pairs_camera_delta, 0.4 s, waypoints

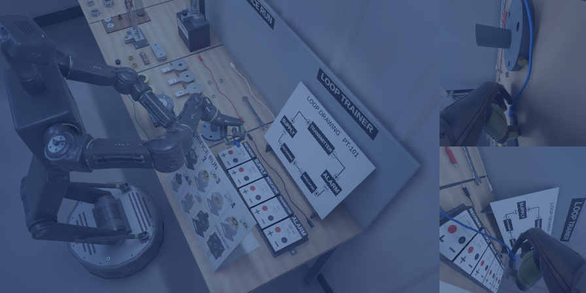R 68 -8 1338, 31 92 24, 90 -37 23, 3, tips 16 32 107, 19 56 108, 7 45 63, -10 43 56, -22 42 50. L -164 -123 1656, -41 -6 91, -77 56 -31, 12, tips 16 -27 106, 18 -65 108, 6 -44 75, -10 -40 66, -21 -39 60. Base. Camera 1294, -1 -57 -82

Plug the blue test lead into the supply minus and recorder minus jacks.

R: position x=+0 y=+0 z=+1 grip=-3 thumb thumb_x=+0 thumb_y=+3 thumb_z=-3 index index_x=+2 index_y=-10 index_z=-7 middle middle_x=+0 middle_y=+0 middle_z=+0 ring ring_x=+0 ring_y=+0 ring_z=+0 little little_x=+0 little_y=+0 little_z=+0 | L: position x=-1 y=+2 z=+7 rotation rx=+0.1 ry=-0.1 rz=+0.0 grip=-5 thumb thumb_x=+1 thumb_y=-4 thumb_z=+1 index index_x=+0 index_y=+5 index_z=+1 middle middle_x=+0 middle_y=+0 middle_z=+0 ring ring_x=+0 ring_y=+0 ring_z=+0 little little_x=+0 little_y=+0 little_z=+1 | base forward=+0 left=+0 turn_left=+0.0
